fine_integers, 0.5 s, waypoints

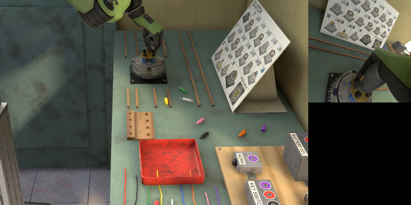R 389 -531 107, 0 0 -100, -34 -94 0, 1, tips 15 35 125, 16 58 125, 7 44 74, -10 40 66. Base. Camera -1140 -619 814, 85 4 -53, 7 -100 3
38869,-53066,10718,30929,-5433,-12,92,1497,3495,12452,1582,5789,12527,667,4384,7371,-1016,3997,6558,0,0,0

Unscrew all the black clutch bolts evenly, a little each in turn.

38929,-53126,10643,31047,1378,-1373,0,1826,6084,11294,2106,3374,11359,671,4395,6848,-1015,4002,6029,15,0,2
